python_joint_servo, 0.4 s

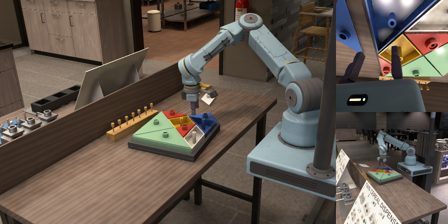R joints 39 64 80 120 136 -84 -102, 475 86 892, -4 -1 -100, -35 94 0, 60. Torso joints 501. Base. Camera -274 1289 1530, 54 -74 -41, -82 -57 -4
arm.servo_j([0.675, 1.112, 1.399, 2.091, 2.368, -1.464, -1.777])
arm.gripper.move(0.060)
torso.move(0.501)
base.move(0.000, 0.000, 0.000)

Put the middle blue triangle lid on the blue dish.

arm.servo_j([0.866, 1.188, 1.353, 2.062, 2.324, -1.504, -1.925])
